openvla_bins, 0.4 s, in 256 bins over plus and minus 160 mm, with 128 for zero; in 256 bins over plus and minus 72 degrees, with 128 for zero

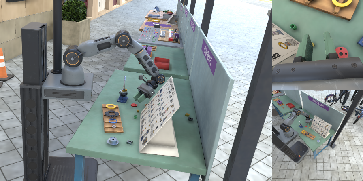R 10 52 1721, -69 67 -28, -64 -37 68, 28. Base. Camera 1617, 11 -92 -37

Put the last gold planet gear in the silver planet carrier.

132 154 118 129 116 123 75 128 128 128
